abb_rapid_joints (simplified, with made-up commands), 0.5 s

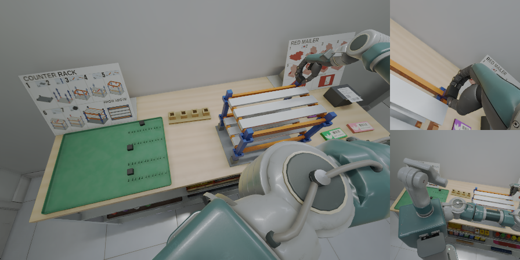R joints 94 121 -96 74 103 -51 -23, 211 -753 1138, 3 -1 -100, 88 -48 3, 20, tips 15 29 123, 23 64 125, 6 65 124, -10 43 56, -22 41 51. Torso joints 859. Base. Head -41 57. Camera 101 -49 1568, 41 -36 -84, -66 -76 0
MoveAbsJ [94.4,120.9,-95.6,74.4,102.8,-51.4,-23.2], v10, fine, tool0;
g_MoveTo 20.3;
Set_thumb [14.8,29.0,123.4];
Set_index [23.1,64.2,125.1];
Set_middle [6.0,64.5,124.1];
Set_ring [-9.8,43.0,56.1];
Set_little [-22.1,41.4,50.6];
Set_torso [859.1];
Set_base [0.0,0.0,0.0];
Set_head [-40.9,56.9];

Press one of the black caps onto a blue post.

MoveAbsJ [95.8,119.8,-99.1,72.3,103.8,-50.2,-24.9], v30, fine, tool0;
g_MoveTo 5.3;
Set_thumb [18.8,64.0,107.4];
Set_index [21.1,46.2,118.1];
Set_middle [5.0,48.5,117.1];
Set_ring [-9.9,43.1,56.1];
Set_little [-21.8,41.5,50.4];
Set_torso [857.7];
Set_head [-40.8,56.8];
